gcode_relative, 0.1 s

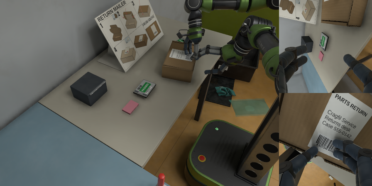R 381 17 88, 3 1 -100, 75 -66 2, 28, tips 0 -23 146, 12 22 147, -12 22 147. L 269 159 170, 79 22 -57, -55 -15 -82, 70, tips 0 44 145, 12 -43 147, -12 -43 147. Base. Camera 74 902 758, 40 -57 -72, -83 -55 -3

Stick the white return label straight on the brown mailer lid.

T1 G91 G1 X4.0 Y-4.7 Z10.9 A0.1 B-0.8 C-0.5 S35.9
T1 M100 (thumb) 0.0 -2.1 0.1
T1 M100 (index) 0.0 1.2 0.0
T1 M100 (middle) 0.0 1.6 0.0
T2 G91 G1 X0.6 Y0.3 Z-0.2 A0.0 B0.0 C0.0 S69.6
